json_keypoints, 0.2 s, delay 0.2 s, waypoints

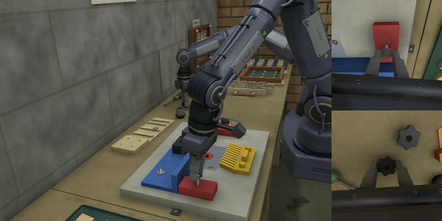R 633 -189 25, 0 0 -100, -59 80 0, 34. L 357 469 86, 14 -1 -99, 11 99 0, 22. Base. Camera 141 1087 503, 40 -85 -35, -91 -40 -6
{"right": {"points": [632.7, -189.0, 144.8, 649.0, -210.6, 24.8, 617.1, -167.4, 24.7]}, "left": {"points": [340.3, 470.9, 204.6, 358.9, 490.3, 85.7, 354.4, 448.1, 85.7]}, "base": [0.0, 0.0, 0.000]}

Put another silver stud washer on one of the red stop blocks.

{"right": {"points": [633.5, -188.6, 144.7, 639.1, -196.9, 24.7, 627.2, -180.8, 24.7]}, "left": {"points": [340.7, 470.2, 201.3, 358.1, 478.7, 82.4, 356.0, 458.9, 82.4]}}
